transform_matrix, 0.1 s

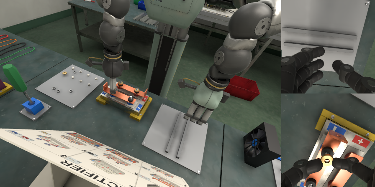R 538 -47 87, 0 0 -100, -86 -50 0, 13, tips 0 -17 129, 23 89 140, 0 13 131, -23 89 140. L 525 282 119, 0 -1 -100, -100 -5 0, 13, tips 0 16 145, 23 -15 146, 0 -15 147, -23 -15 147. Base. Camera 903 200 517, -66 -23 -72, -44 89 12
right matrix: 0.505 -0.863 -0.004 0.538 -0.863 -0.505 0.005 -0.047 -0.007 0.001 -1.000 0.087; gripper: 0.013; thumb: 0.000 -0.017 0.129; index: 0.023 0.089 0.140; middle: 0.000 0.013 0.131; ring: -0.023 0.089 0.140
left matrix: 0.046 -0.999 -0.002 0.525 -0.999 -0.046 -0.008 0.282 0.008 0.003 -1.000 0.119; gripper: 0.013; thumb: 0.000 0.016 0.145; index: 0.023 -0.015 0.146; middle: 0.000 -0.015 0.147; ring: -0.023 -0.015 0.147
base: 0.000 0.000 0.000

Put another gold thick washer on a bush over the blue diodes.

right matrix: 0.505 -0.863 -0.005 0.538 -0.863 -0.505 0.006 -0.046 -0.007 0.001 -1.000 0.081; gripper: 0.000; thumb: 0.000 -0.015 0.128; index: 0.023 0.093 0.136; middle: 0.000 0.008 0.129; ring: -0.023 0.093 0.136
left gripper: 0.014; thumb: 0.000 0.017 0.145; index: 0.023 -0.015 0.147
